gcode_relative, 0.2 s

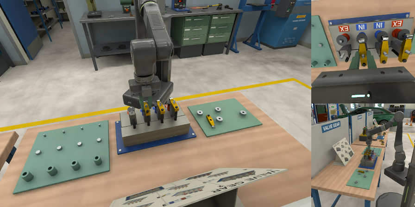R 397 188 152, 0 0 -100, -64 77 0, 19. Base. Camera 819 437 561, -70 -34 -63, -43 90 -1

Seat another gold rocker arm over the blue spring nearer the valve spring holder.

G91 G1 X-0.2 Y0.0 Z-5.1 A0.0 B0.0 C0.0 S15.6
